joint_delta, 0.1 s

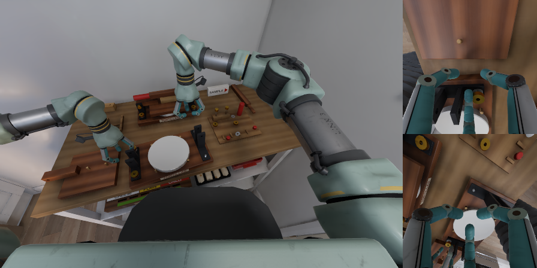R joints 96 2 -89 69 -122 113 15, 541 50 162, -1 1 -100, -96 -27 0, 28, tips 0 -22 132, 19 11 132, -19 11 132. L joints 89 64 -98 115 -122 100 62, 410 336 60, -7 -2 -100, 73 68 -7, 47, tips 0 31 146, 27 -16 146, -26 -18 147. Torso joints 383. Base. Camera 103 2 553, 64 -1 -77, -1 -100 0

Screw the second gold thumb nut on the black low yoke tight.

R500499499496501500497501i500500500m500500500 L511487490447511497461498t500500500i499500500m501503500 B500500500
